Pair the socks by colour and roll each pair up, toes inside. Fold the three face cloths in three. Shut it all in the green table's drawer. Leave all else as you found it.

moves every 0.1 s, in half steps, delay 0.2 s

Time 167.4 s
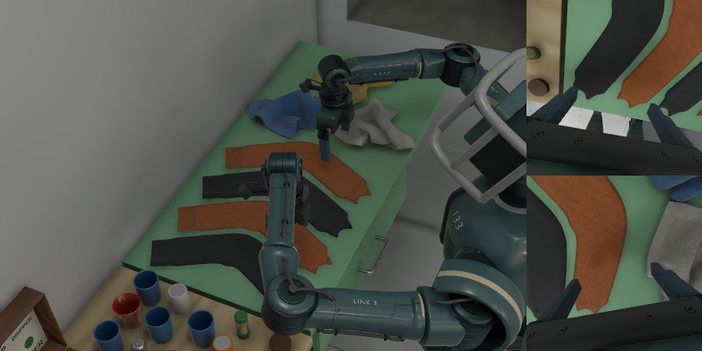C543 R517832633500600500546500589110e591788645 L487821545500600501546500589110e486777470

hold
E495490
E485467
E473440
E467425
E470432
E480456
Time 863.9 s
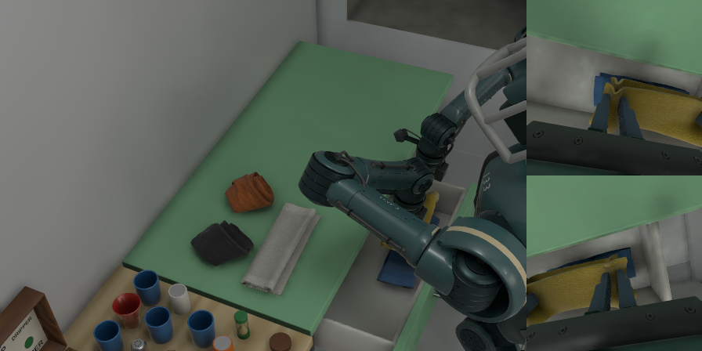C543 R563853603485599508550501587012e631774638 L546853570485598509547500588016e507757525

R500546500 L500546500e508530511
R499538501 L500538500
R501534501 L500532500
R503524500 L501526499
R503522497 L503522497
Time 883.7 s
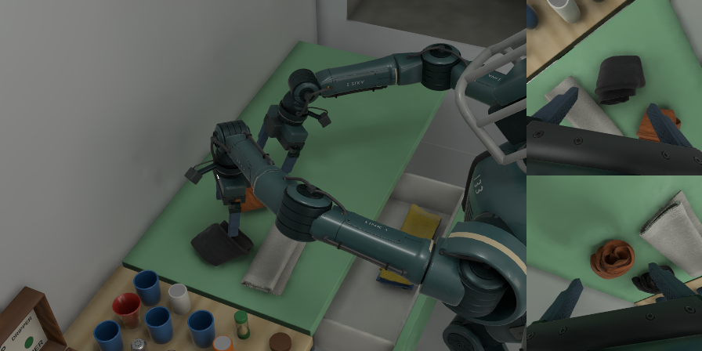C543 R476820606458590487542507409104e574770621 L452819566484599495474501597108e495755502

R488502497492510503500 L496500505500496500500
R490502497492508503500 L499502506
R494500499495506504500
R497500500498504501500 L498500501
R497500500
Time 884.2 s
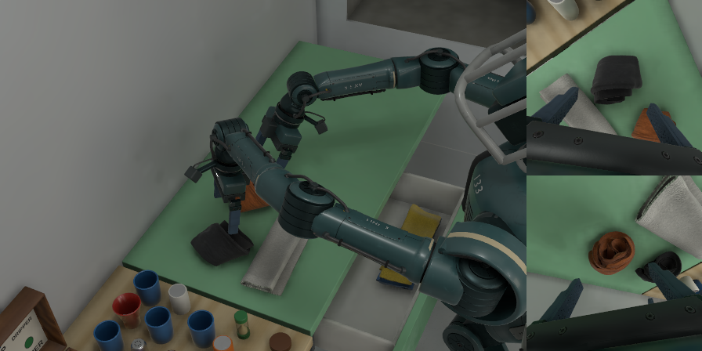C543 R473821606453587485531500405104e574772620 L452819568484599495471500596108e496756505

hold
hold
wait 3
R502500499
hold
hold
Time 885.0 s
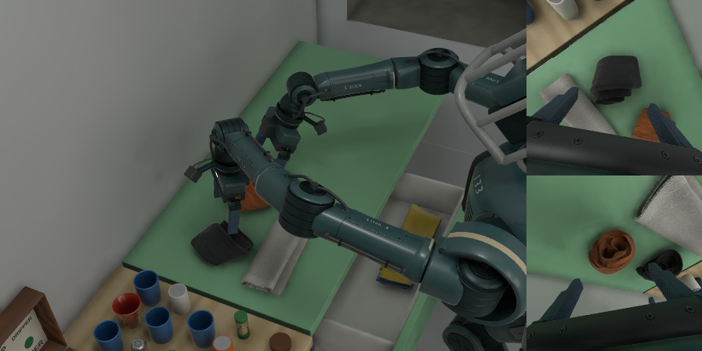C543 R472821606453587485530500404104e573772620 L451819568484599495471500596108e497756506

hold
R498504501500500500506 L497502500
R494506502 L496506501
R488512501 L493514500
R484516502 L490520500
R481520502 L488524501
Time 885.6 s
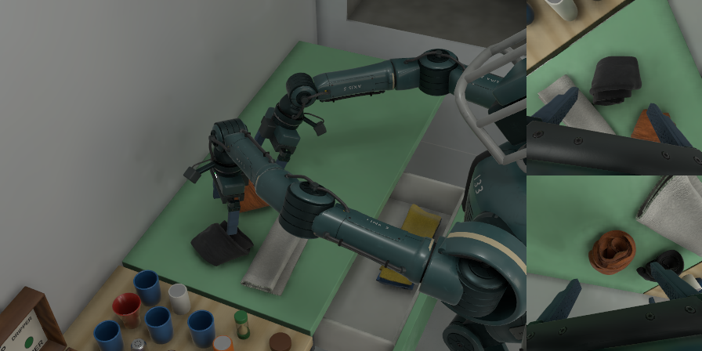C543 R472822606452587485529500404110e573773620 L451820568484599495471500596108e497757506

R480524500 L488526501
R480526500 L490528500
R482526499 L492528499
R483526498 L493530498
R483526498 L493530498e504512505
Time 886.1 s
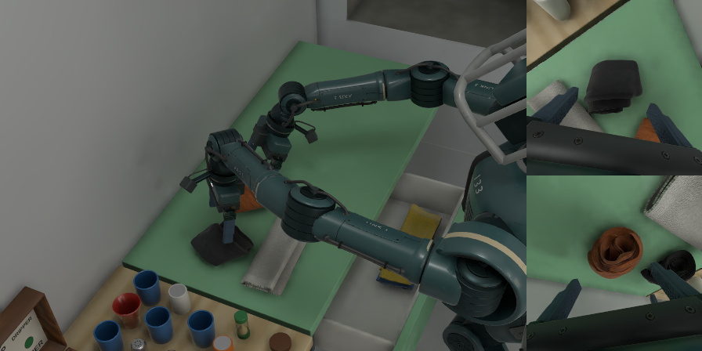C543 R466828606453587485530500405110e568776614 L448827568484599495471500596108e497762508

R483526498 L493530498
R484528495 L494530499
R484530495 L494532499
R485528494 L496532498
R488526494 L498528497
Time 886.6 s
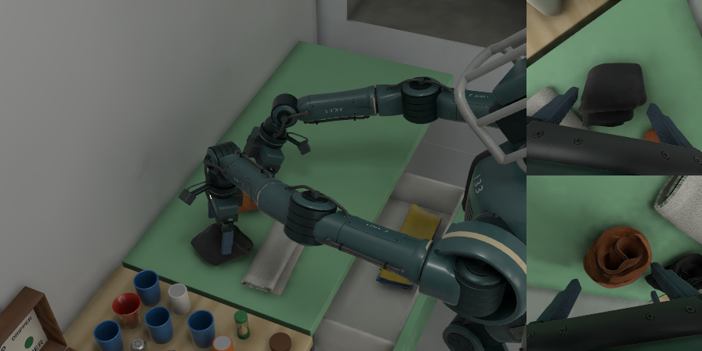C543 R462835605453587485530500404110e563780605 L446835568484599495471500596108e498767510

R491522494 L499524498
R494516495 L498518501
R496510498 L500512500
R499506498 L500504500
hold
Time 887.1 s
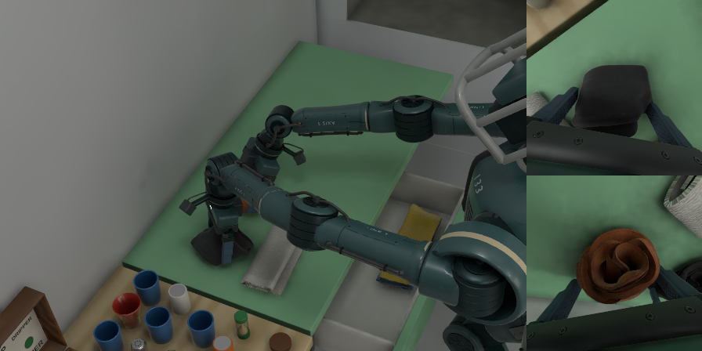C543 R459841604452587485530500404110e557782593 L445842567484599495471500596108e499772512

hold
hold
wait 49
R500500500500500500496 L502500499500500500496
R500500497e506502518
R502500496 L500500497
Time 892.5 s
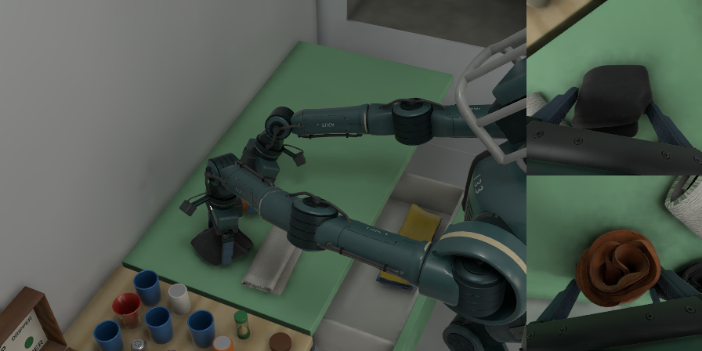C543 R459842604452587485529500404110e556782591 L445842567484599495471500596108e499772512

R503500498500500500496 L502500496500498500496
R504498495 L504498495
R504500495500500500496 L504500495500500500496
R505500496 L504500495
R504500495500500500496 L505500496500500500496
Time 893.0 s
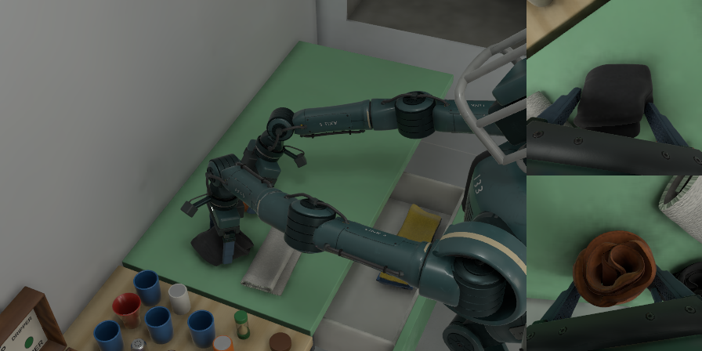C543 R460842602452587485530500404099e559783597 L446842566484599495470500595097e498771510

R503500498 L503500498
R503500498500500500496 L500500497500500500496
hold
R500500500500500500496 L500500500500500500496
hold
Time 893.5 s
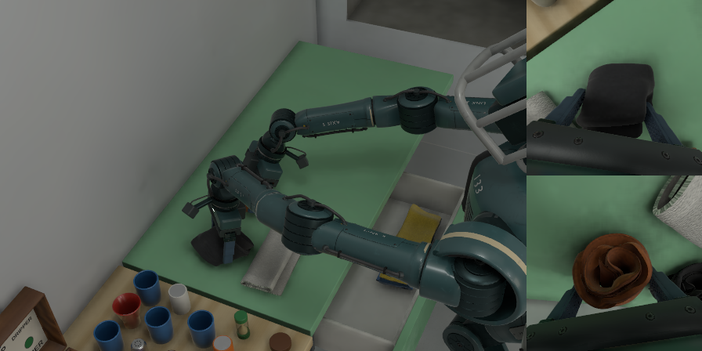C543 R461842601452587486529500404090e561783600 L447842565484598495470500596088e496770508

R500500500500500500496 L500500500500500500496
hold
R500500500500500500496 L500500500500500500496
hold
R500500500500500500496 L500500500500500500496
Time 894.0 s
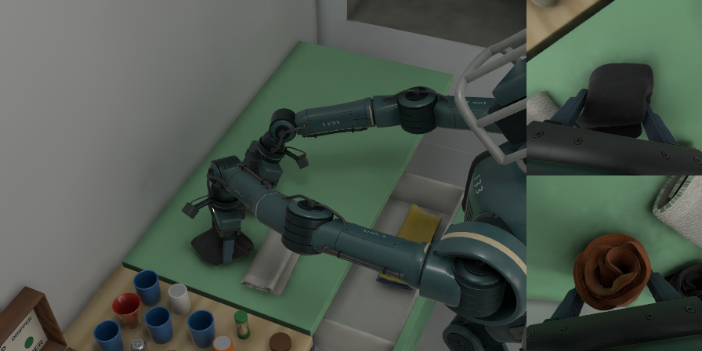C543 R461842601452587486529500404079e561783600 L447842565483598495470500596077e496770508

hold
R500500500500500500496 L500500500500500500496
hold
R500500500500500500496 L500500500500500500496
hold
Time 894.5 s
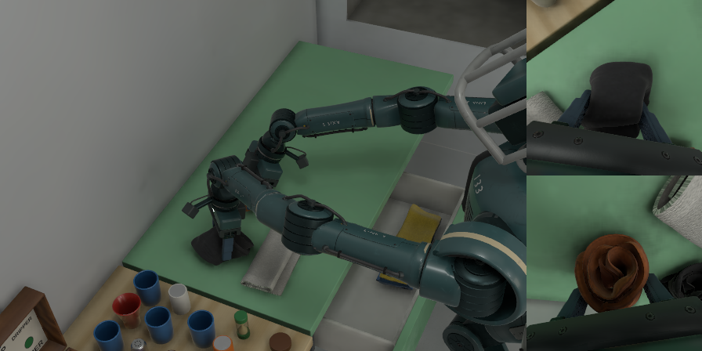C543 R461842601452587486529500404070e561783600 L447842565483598495470500596069e496770508

R500500500500500500496 L500500500500500500496
hold
R500500500500500500496 L500500500500500500496
hold
R500500500500500500496 L500500500500500500497
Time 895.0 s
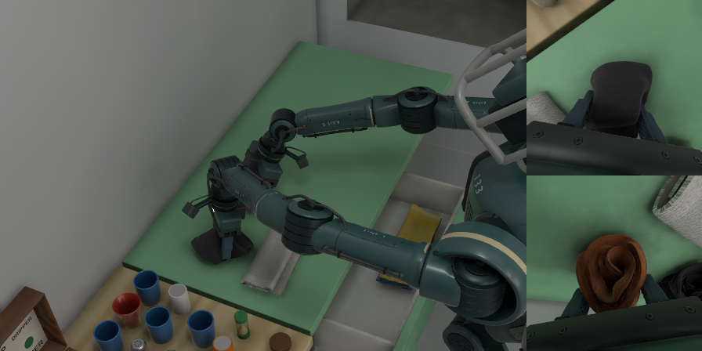C543 R461842601452587486529500404059e561783600 L447842565483598495470500596058e496770508

hold
R500500500500500500497
hold
hold
hold
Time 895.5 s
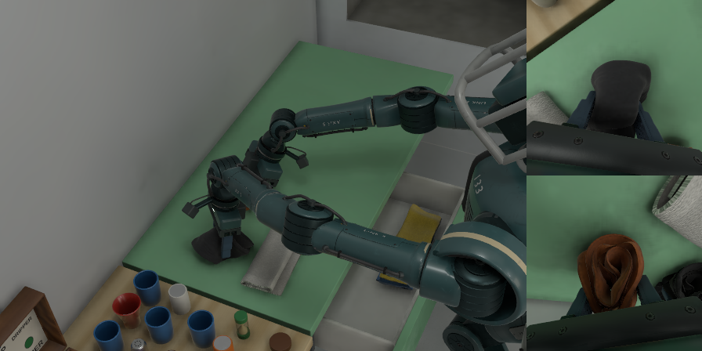C543 R461842601452587486529500404052e561783601 L447842565483598495470500595054e496770508

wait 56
R500502500500500500495 L500502500500500500495
hold
R500500500500500500495
L500500500500500500496
hold
hold
hold
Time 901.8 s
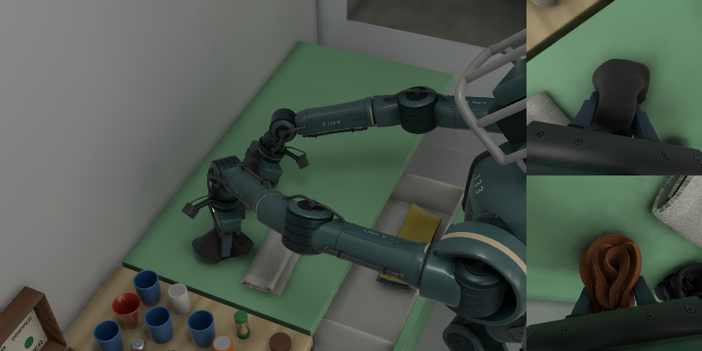C543 R461842601452587486529500404044e561783601 L447842565483598495470500596046e496770508

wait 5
R500498500 L500498500
R500494500 L500494500
R500486500 L501488502
R503480500 L503482500
R504476502 L502476499
R506476501 L503476498e500474493
R506476501 L503476498e499474496
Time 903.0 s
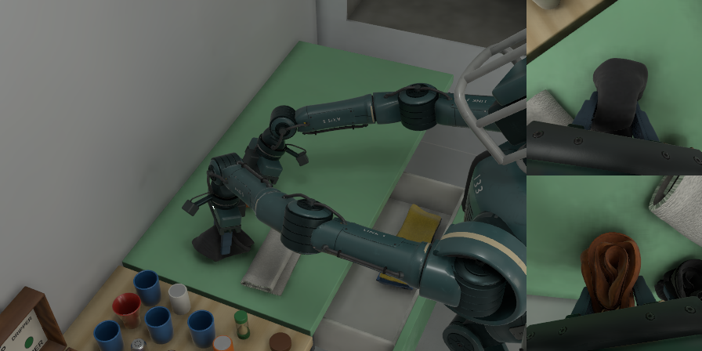C543 R461839601452587486529500404044e561781602 L447840565483598495470500596046e496768507

R506474501 L505476496e497480490
R508476501 L506478495
R511480501 L508478494
R515478503 L511478494
R518478501 L514480495
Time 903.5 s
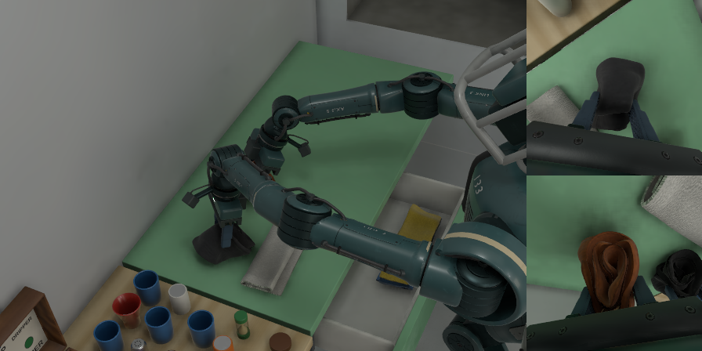C543 R463832602452587486529500404044e564778607 L448833564483598495470500596046e495763505

R521482501 L515480493
R522482503 L517480492
R521484504 L516484491
R520488503 L516486491
R514492502 L511492494
